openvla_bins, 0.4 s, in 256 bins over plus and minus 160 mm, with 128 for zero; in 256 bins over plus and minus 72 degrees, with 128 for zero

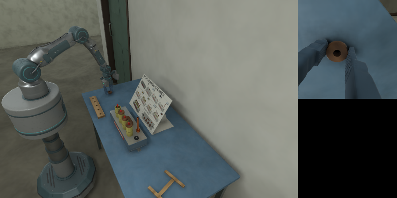R -361 -78 1760, 6 75 66, 64 -54 55, 43. Base. Camera 1009, 1 -80 -60

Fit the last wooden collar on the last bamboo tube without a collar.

128 126 128 128 128 128 94 128 128 128
